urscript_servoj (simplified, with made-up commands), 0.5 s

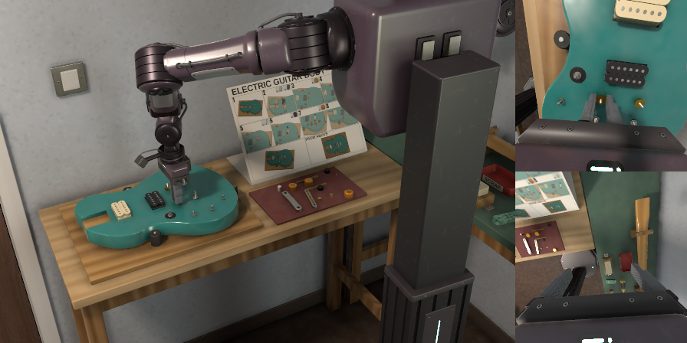R joints -12 120 15 124 -73 25 135, 377 -346 408, 0 0 -100, 0 -100 0, 110. L joints 72 62 -112 78 -51 -1 -156, 439 429 85, 0 0 -100, 99 12 0, 17. Torso joints 923. Base. Camera -990 733 1045, 80 -30 -52, -37 -93 -3
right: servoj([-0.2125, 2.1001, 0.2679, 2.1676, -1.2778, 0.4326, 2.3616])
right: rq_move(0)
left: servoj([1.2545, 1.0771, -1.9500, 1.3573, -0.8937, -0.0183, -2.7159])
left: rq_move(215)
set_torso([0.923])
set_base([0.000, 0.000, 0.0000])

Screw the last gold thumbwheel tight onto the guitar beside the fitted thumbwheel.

right: servoj([-0.2105, 2.0993, 0.2673, 2.1683, -1.2790, 0.4330, 2.3611])
left: servoj([1.2610, 1.0772, -1.9569, 1.3609, -0.8939, -0.0169, -2.7594])
left: rq_move(255)
set_base([0.000, 0.000, -0.0001])
